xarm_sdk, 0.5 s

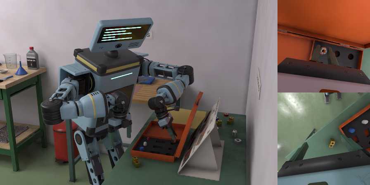R 378 -258 1007, -1 0 -100, 0 100 0, 110. L 477 54 945, 44 21 -87, 43 -90 0, 24. Base. Camera 1430 -1284 1739, -64 70 -32, 74 67 0
right.set_servo_cartesian([378.1, -257.7, 1007.3, 179.9, -0.3, -180.0])
right.set_gripper_position(850)
left.set_servo_cartesian([476.8, 54.2, 944.6, -179.9, -29.3, 25.3])
left.set_gripper_position(186)
base.move(0.0, 0.0, 0.0)

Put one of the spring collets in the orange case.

right.set_servo_cartesian([377.9, -257.6, 1007.1, 179.9, -0.3, -180.0])
left.set_servo_cartesian([474.4, 53.6, 932.0, -179.9, -29.3, 25.4])
left.set_gripper_position(122)
base.move(-0.1, -0.1, 0.0)
